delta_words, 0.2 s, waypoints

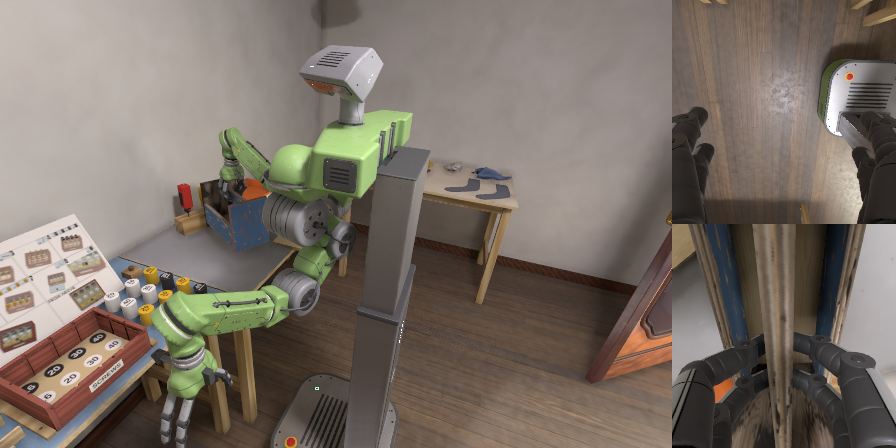R -405 592 1328, -11 98 13, -76 0 -65, 11, tips 19 -16 145, 18 11 146, -18 10 146, -18 -16 146. L -252 696 458, 0 100 0, 35 0 94, 126, tips 18 74 147, 18 -74 147, -18 -74 147, -18 74 147. Base. Camera 1620, 2 47 88, 100 -5 0

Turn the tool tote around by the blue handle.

R right 2 up 5 away 15 cw 17 close 11t500536476i500453461m500450455r500551458 L right 1 down 1 tipaway 0 B500500500
